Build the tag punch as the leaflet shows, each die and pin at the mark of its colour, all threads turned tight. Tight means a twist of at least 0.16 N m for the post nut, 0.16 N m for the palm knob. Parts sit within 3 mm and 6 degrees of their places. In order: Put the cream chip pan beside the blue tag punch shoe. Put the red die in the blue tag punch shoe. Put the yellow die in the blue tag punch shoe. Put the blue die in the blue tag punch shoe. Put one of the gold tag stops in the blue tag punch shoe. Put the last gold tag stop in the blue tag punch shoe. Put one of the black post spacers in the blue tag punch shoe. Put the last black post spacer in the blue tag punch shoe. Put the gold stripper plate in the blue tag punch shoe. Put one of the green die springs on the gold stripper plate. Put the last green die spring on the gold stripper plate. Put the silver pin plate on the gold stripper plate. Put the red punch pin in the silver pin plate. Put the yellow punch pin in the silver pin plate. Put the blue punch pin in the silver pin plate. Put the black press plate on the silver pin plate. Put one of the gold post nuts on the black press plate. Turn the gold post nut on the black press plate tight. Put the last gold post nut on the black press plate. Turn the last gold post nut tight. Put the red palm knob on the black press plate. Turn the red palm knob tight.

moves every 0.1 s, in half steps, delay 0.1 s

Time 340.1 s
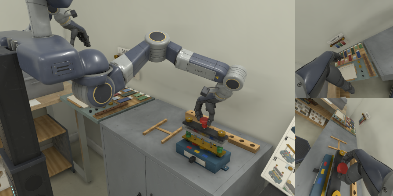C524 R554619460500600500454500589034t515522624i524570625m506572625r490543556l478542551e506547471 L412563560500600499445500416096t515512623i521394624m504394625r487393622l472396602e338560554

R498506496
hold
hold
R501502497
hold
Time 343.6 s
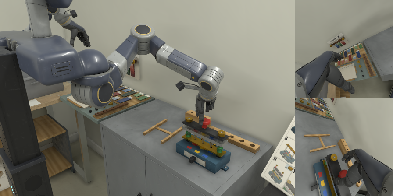C524 R551620467500600499514501599060t515507624i524582626m507581625r490540566l478539559e493541479 L412563560500600499445500416096t515512623i521394624m504394625r487393622l472396602e338560554

R509500525t499509500
R517500520t497510500
R524500515t494509500
R530500505t492506500
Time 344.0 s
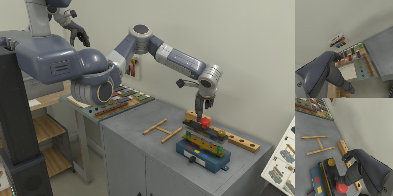C524 R552620473499600500514500599053t522514624i524582626m507581625r490540566l478539559e492541480 L412564560500600499445500416096t515512623i521394624m504394625r487393622l472396602e338560554

R530500493t490502500
R527502483t493497500
R522502477t494493500
R516502471t495490500e523500483
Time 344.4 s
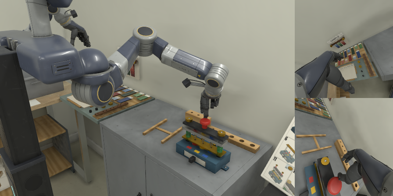C524 R558620473500600500513500599045t514522624i524582626m507581625r490540566l478539559e495543478 L412564560500600499445499416096t515512623i521394624m504394625r487393622l472396602e338560554

R508502469t498489500
R498500467t501488500
R489500470t503490500
R482500474t506490500
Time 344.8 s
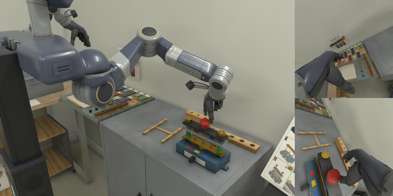C524 R560620467500600500513500599051t508515624i524582626m507581625r490540566l478539559e499543476 L412563560500600499445499416096t515512623i521394624m504394625r487393622l472396602e338560554

R475500479t508493501
R471500488t510496501
R471500497t508500501
R474500507t506503500
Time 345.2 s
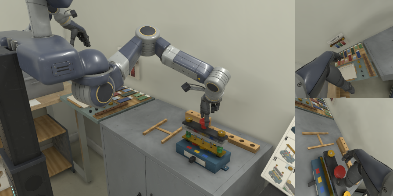C524 R555620464500600500513500599061t515505624i524582626m507581625r490540566l478539559e498542476 L412563560500600499445500416096t515512623i521394624m504394625r487393622l472396602e338560554

R481500512t503505500
R487500518t501505500
R492498520t499505500e487492505
R499498523t498506500
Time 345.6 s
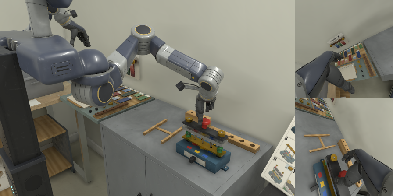C524 R551620468500600500513500599059t519508624i524582626m507581625r490540566l478539559e494542479 L412563560500600499445500416096t515512623i521394624m504394625r487393622l472396602e338560554

R507500521t497506500
R515500519t495507500
R524500515t494507500
R529502507t491506500
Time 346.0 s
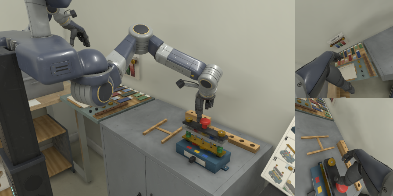C524 R552620473499600500514500599055t523511624i524582626m507581625r490540566l478539559e492541479 L412563560500600499445500416096t515512623i521394624m504394625r487393622l472396602e338560554

R531502495t488504500
R530502484500498500500t490499500
R524502474t491495500
R517502468t494492500
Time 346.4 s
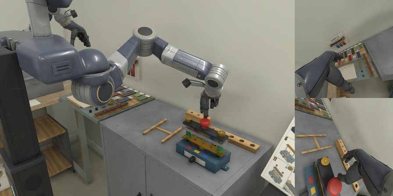C524 R558620473500600500513500599046t513520624i524582626m507581625r490540566l478539559e495543478 L412564560500600499445499416096t515512623i521394624m504394625r487393622l472396602e338560554

R507500467t498491500e518498486
R498500467t501491500
R490500472t503491500
R482500475t505493500
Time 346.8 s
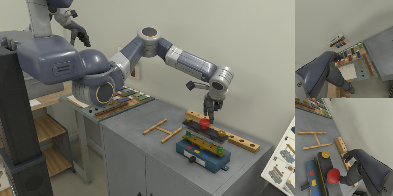C524 R560620467500600500513500599052t507515624i524582626m507581625r490540566l478539559e499543476 L412563560500600499445500416096t515512623i521394624m504394625r487393622l472396602e338560554

R483500482t508494501
Rt510497501
Rt510499501
Rt508502500
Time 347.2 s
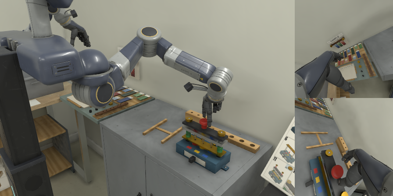C524 R558620464500600500513500599060t512507624i524582626m507581625r490540566l478539559e499543475 L412563560500600499445500416096t515512623i521394624m504394625r487393622l472396602e338560554

Rt507504500
R489500497t506505500
R478500496t505507500
R471500502t505507500
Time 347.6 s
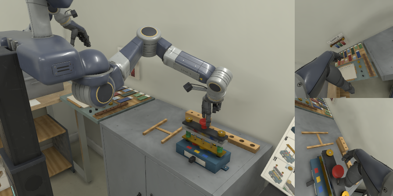C524 R557620464500600500513500599060t515506624i524582626m507581625r490540566l478539559e499543476 L412563560500600499445500416096t515512623i521394624m504394625r487393622l472396602e338560554

R472500508t504508500
R476498515t503509500
R483498520t501508500e481490508
R493500522t499507500
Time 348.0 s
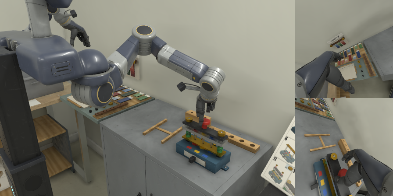C524 R552620466500600500513500599056t519510624i524582626m507581625r490540566l478539559e495542478 L412563560500600499445500416096t515512623i521394624m504394625r487393622l472396602e338560554

R501500522t497506500
R509500520t496504500
R515500519t494503500
R523500513t493502500
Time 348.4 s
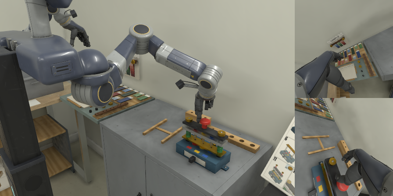C524 R551620472499600500513500599051t521515624i524582626m507581625r490540566l478539559e492541479 L412563560500600499445500416096t515512623i521394624m504394625r487393622l472396602e338560554

R527500504t491500500
R528502494t491498500
R528502485t491495500
R524502474t492492500
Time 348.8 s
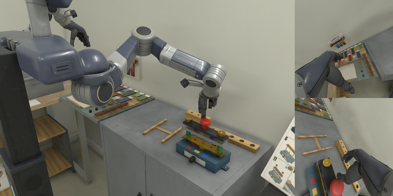C524 R556620474500600500513500599046t518521624i524582626m507581625r490540566l478539559e494543479 L412564560500600499445499416096t515512623i521394624m504394625r487393622l472396602e338560554

R517502468t494490500e524502485
R507502467t498488500e518496486
R500500466t501488500
R490500469t504490500
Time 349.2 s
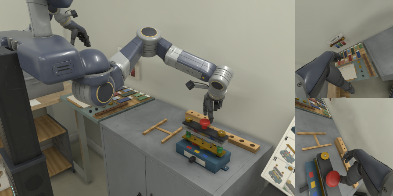C524 R560621469500600500513500599051t508515624i524582626m507581625r490540566l478539559e499543476 L412564560500600499445500416096t515512623i521394624m504394625r487393622l472396602e338560554

R482500474t506491501
R476500481t508494501
R471500488t509498501
R473498496t507502500
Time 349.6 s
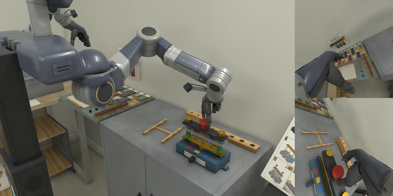C524 R557621464500600500513500599062t512505624i524582626m507581625r490540566l478539559e499543476 L412563560500600499445500416096t515512623i521394624m504394625r487393622l472396602e338560554

R475498504t505504500
R480500513t503505500
R485500519t501506500
R492500520t499506500
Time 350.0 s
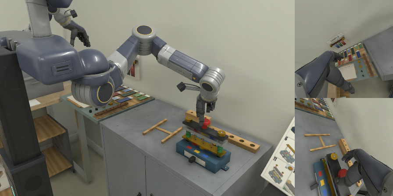C524 R551621466500600500513500599059t518507624i524582626m507581625r490540566l478539559e495542478 L412563560500600499445500416096t515512623i521394624m504394625r487393622l472396602e338560554

R499500523t498506500e488492504
R495500521t497506500e487492505
R483498516t496507500
R484500486t496506500
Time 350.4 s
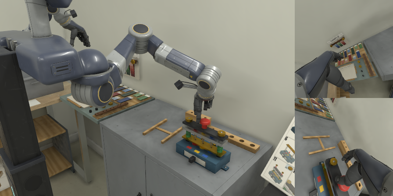C524 R550621471500600500513500599056t519510624i524582626m507581625r490540566l478539559e491541480 L412563560500600499445500416096t515512623i521394624m504394625r487393622l472396602e338560554

R493500452t498501500
R516500440t499498500
R540500447e550510471
R536500465t500498500e539504475
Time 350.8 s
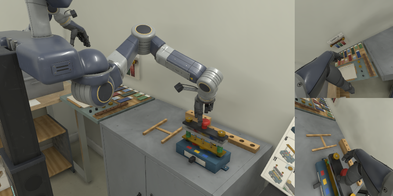C524 R551621463500600500513500599053t515514624i524582626m507581625r490540566l478539559e494541478 L412563560500600499445500416096t515512623i521394624m504394625r487393622l472396602e338560554

Re515502490
hold
R497498499
hold
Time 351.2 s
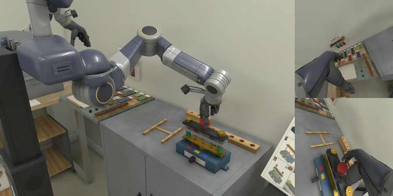C524 R554621460500600500513500599054t515513624i524582626m507581625r490540566l478539559e499542475 L412563560500600499445500416096t515512623i521394624m504394625r487393622l472396602e338560554

hold
hold
hold
R501498515
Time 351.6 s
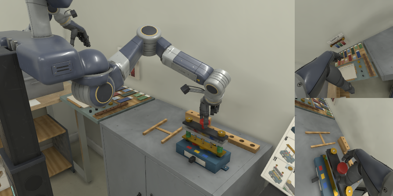C524 R554621460500600500513500599054t515513624i524582626m507581625r490540566l478539559e499542475 L412563560500600499445500416096t515512623i521394624m504394625r487393622l472396602e338560554

R502498529
R491498525
R482498517
R482500517
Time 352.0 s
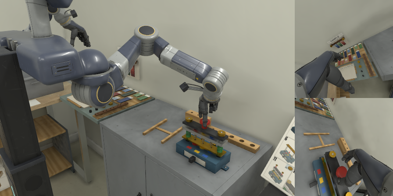C524 R554620464500600499513501599059t514508624i524582626m507581625r490540566l478539559e497542477 L412563560500600499445500416096t515512623i521394624m504394625r487393622l472396602e338560554

R484500522t502507500
R492500527t502509500
R502500529t501510500
R511500526t499512500e496498502
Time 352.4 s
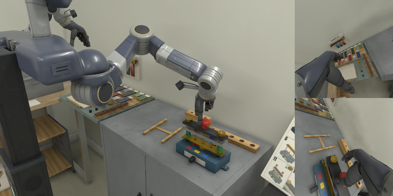C524 R551620469500600499513501599060t518507624i524582626m507581625r490540566l478539559e493542479 L412563560500600499445500416096t515512623i521394624m504394625r487393622l472396602e338560554

R519500519t496511499e504498498
R526500511t493508499
R530500502t491504499
R528500492t493499500
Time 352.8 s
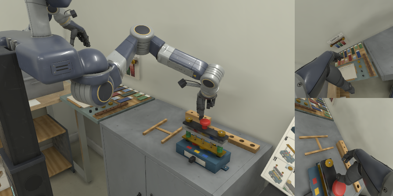C524 R554620474500600500513500599048t519518624i524582626m507581625r490540566l478539559e493542479 L412564560500600499445499416096t515512623i521394624m504394625r487393622l472396602e338560554

R525500482t495496500
R519500476t496493501
R513500473t498492501
R503500471t500491501
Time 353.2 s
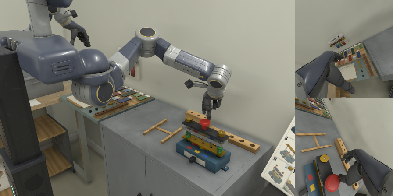C524 R560620471500600500513500599047t511519624i524582626m507581625r490540566l478539559e497544477 L412563560500600499445500416096t515512623i521394624m504394625r487393622l472396602e338560554

R495500469t502491501
R487500471t504491501e505494493
R480500475t506491500e500492496
R473500483t509493500e494492501
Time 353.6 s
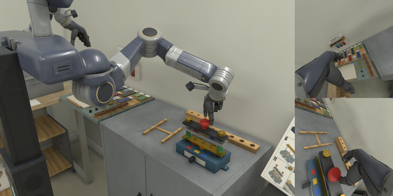C524 R559620466500600500513500599054t507512624i524582626m507581625r490540566l478539559e499543476 L412564560500600499445499416096t515512623i521394624m504394625r487393622l472396602e338560554

R469500492t511497500
R471500502t509500500
R475500509t506504500
R481500515t503505500
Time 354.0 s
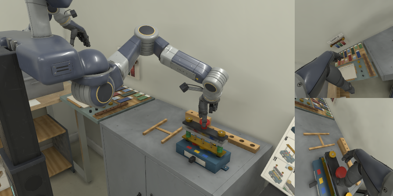C524 R554621464500600500513500599061t517505624i524582626m507581625r490540566l478539559e497542476 L412563560500600499445500416096t515512623i521394624m504394625r487393622l472396602e338560554

R486500521t501506500
R493498522t499506500
R502498521t497506500
R511500521t496506500
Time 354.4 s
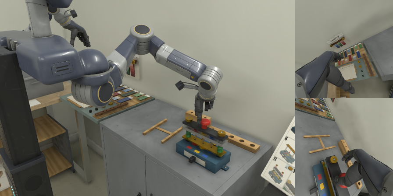C524 R551620470500600500513500599057t521509624i524582626m507581625r490540566l478539559e493541479 L412563560500600499445500416096t515512623i521394624m504394625r487393622l472396602e338560554

R517500518t494506500
R524500512t492506500
R530502502t490504500e518504491
R531502490t489501500
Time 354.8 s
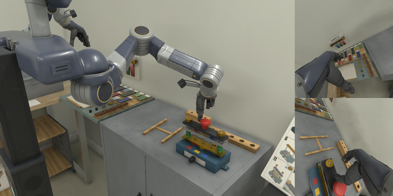C524 R554620474500600500513500599049t520517624i524582626m507581625r490540566l478539559e493543480 L412564560500600499445500416096t515512623i521394624m504394625r487393622l472396602e338560554

R528500481t491497500
R522502473t494494500
R512500471t497493500
R503500471t500491501
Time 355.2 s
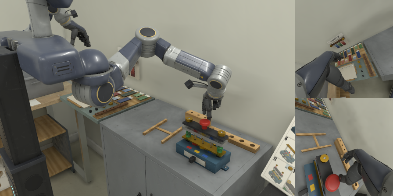C524 R560621471500600500513500599048t510519624i524582626m507581625r490540566l478539559e497544477 L412563560500600499445500416096t515512623i521394624m504394625r487393622l472396602e338560554

R496500471t502491501
R488500473t504492501
R481500476t507493500e499492498
R475500482t509495500e494490501
